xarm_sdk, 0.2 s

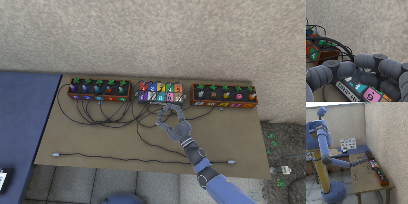R 727 -317 170, 85 52 -5, 51 -80 32, 0, tips 0 -13 159, 15 5 159, -15 13 160. Base. Camera 423 -279 927, 40 2 -91, 2 -100 -1
arm.set_servo_cartesian([726.8, -317.0, 169.9, 99.4, -71.3, 112.6])
arm.set_gripper_position(0)
arm.move_thumb(0.0, -12.7, 159.1)
arm.move_index(15.2, 5.1, 158.5)
arm.move_middle(-15.2, 12.9, 160.2)
base.move(0.0, 0.0, 0.0)

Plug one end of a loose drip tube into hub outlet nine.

arm.set_servo_cartesian([787.8, -337.7, 162.6, 108.4, -80.7, 89.8])
arm.move_thumb(0.0, 1.7, 149.5)
arm.move_index(15.2, -2.7, 153.4)
arm.move_middle(-15.2, -1.3, 153.6)
base.move(0.0, 0.1, 0.0)
